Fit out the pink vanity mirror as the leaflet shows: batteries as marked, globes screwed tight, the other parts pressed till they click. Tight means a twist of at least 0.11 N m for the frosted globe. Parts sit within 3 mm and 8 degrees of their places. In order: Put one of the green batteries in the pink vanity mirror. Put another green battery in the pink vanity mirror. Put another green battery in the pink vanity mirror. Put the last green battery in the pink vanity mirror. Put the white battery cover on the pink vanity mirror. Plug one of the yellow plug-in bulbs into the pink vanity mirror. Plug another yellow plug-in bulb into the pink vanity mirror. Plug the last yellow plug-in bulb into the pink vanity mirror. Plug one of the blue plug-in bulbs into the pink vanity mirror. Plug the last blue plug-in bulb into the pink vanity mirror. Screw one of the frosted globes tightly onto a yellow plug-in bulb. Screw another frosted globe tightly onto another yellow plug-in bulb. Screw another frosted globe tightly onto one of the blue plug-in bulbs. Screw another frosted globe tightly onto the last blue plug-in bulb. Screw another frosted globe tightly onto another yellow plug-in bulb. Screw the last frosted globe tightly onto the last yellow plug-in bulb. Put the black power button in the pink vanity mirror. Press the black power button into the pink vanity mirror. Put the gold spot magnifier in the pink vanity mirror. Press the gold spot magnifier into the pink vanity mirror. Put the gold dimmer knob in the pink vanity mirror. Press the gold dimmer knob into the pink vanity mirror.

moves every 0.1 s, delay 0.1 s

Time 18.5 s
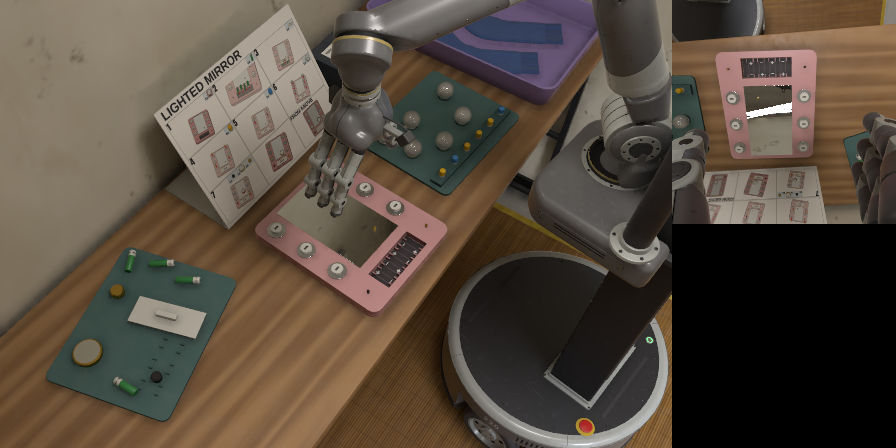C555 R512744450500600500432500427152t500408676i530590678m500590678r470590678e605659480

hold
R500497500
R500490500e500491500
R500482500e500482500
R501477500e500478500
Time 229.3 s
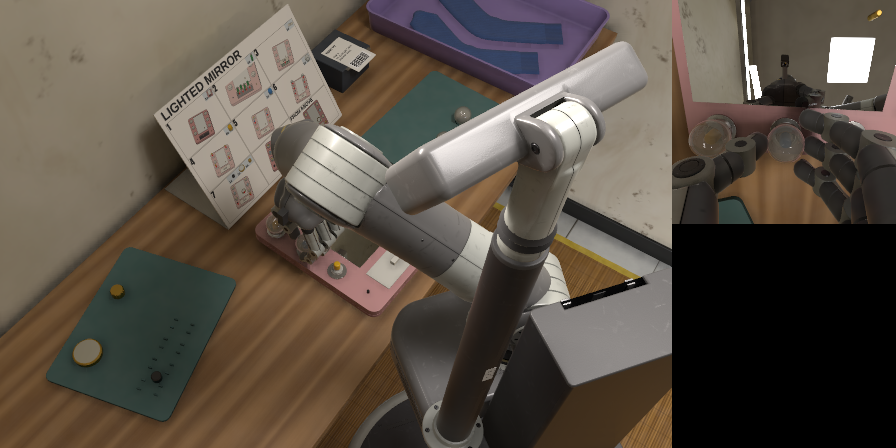C555 R486803453499600500571501430035t500471676i530524677m500530678r470523677e502668381

R501501500500530500500
R501501500500515500500
R500501500500504500500
hold
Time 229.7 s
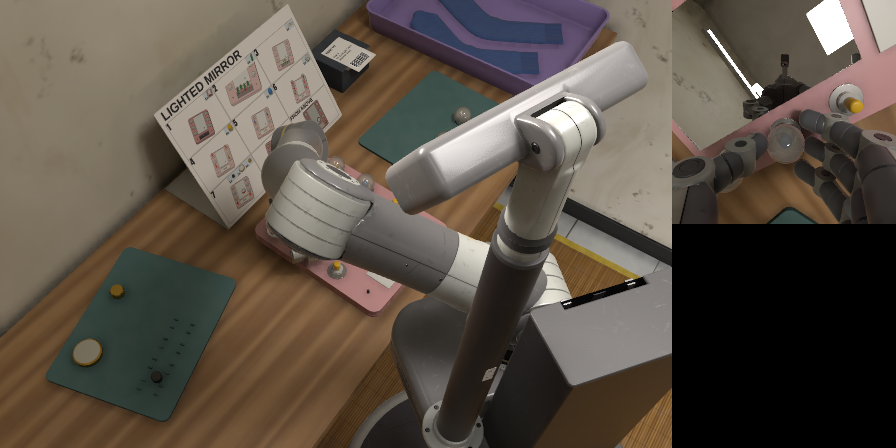C555 R487803453500600500530501405035t500471676i530524677m500530678r470523677e497674375

hold
R500500500t500504499m500494499
R500499500t500499500m500499500
Rt500498500i500502500m500501500r500502500
R500499500t500497500i500503500m500503500r500503500
Rt500497500i500505500m500504500r500505500
R501499500500498500500t500496500i500506501m500504500r500507501
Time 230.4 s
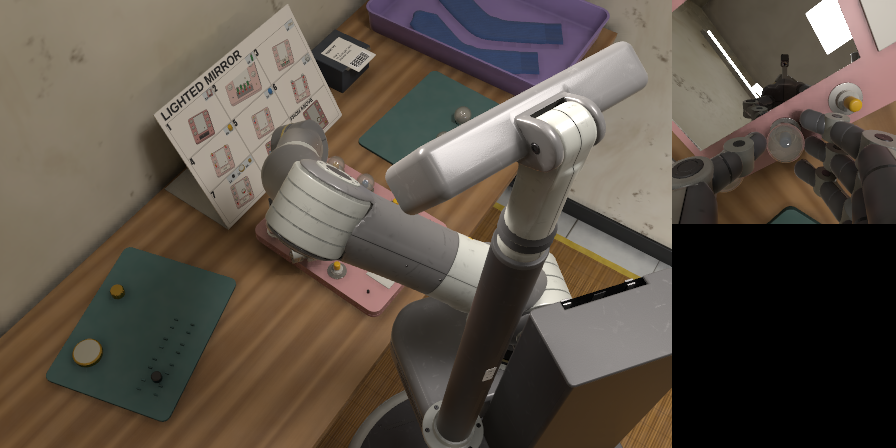C555 R486803453499600500530500405040t500469676i530525677m500532678r470524677e497674375

R501499500500489499500t500496500i500506501m500501500r500507501
R500500500499476499500i500505501m500499500
R500500500499461500500r500503501
R500500500500449500500r500502500
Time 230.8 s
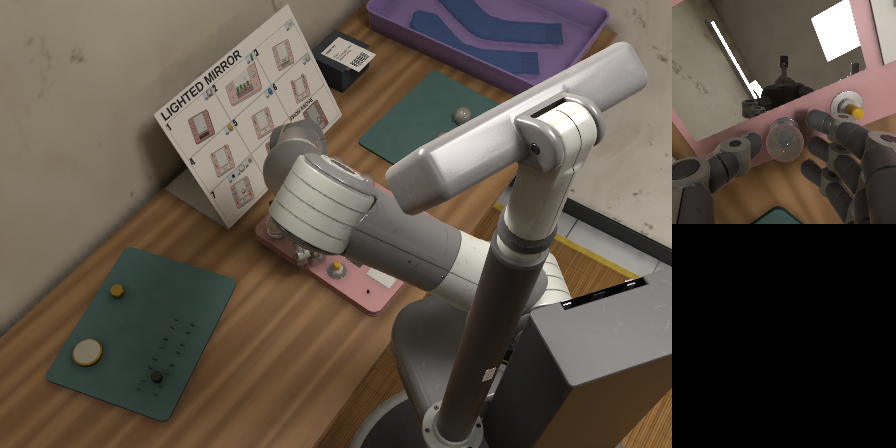C555 R487803453500600500547500412046t500465676i530531678m500535678r470531678e499672377

R500500499500445500500
R499500499500444500500r500501500
R499500500500444500500
R500499499500444500500
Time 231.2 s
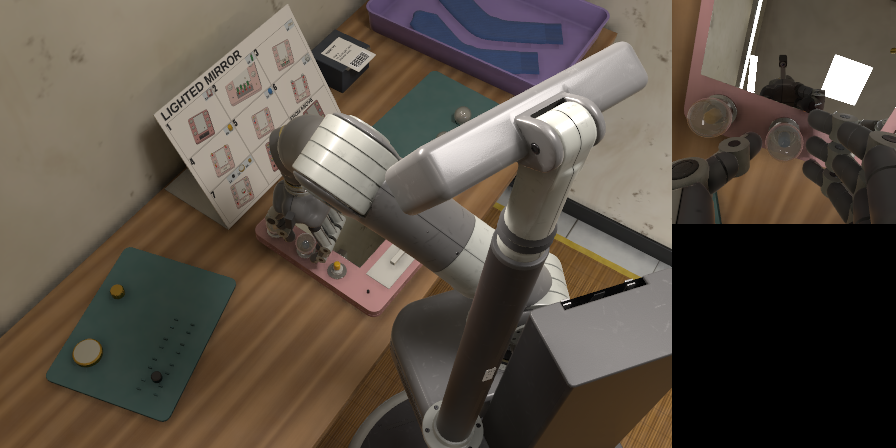C555 R486803453501600500597499475046t500464676i530533678m500534678r470533678e506664386

R500499499500444500500
R500500499500444500500
R500500499499445500500
R501500499499445500500
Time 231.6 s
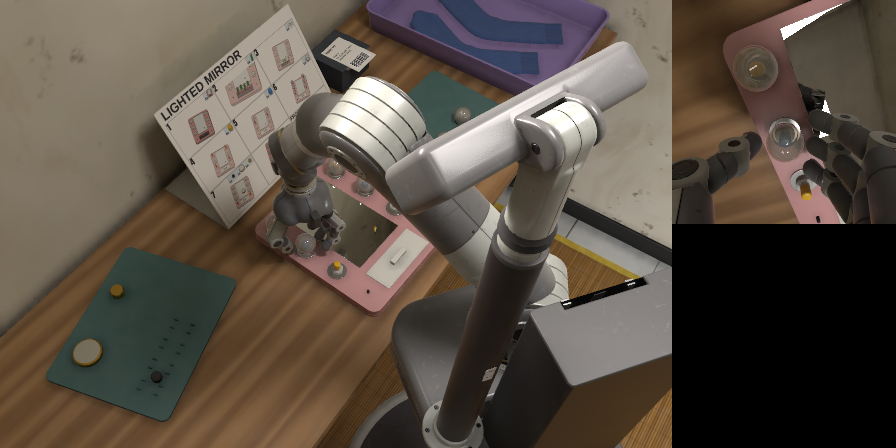C555 R486803453501600501582499558046t500464676i530533678m500534678r470533678e514659395

R501500499500444500500
R501500499500444500500
R501500499499444500500
R501500500499445500500
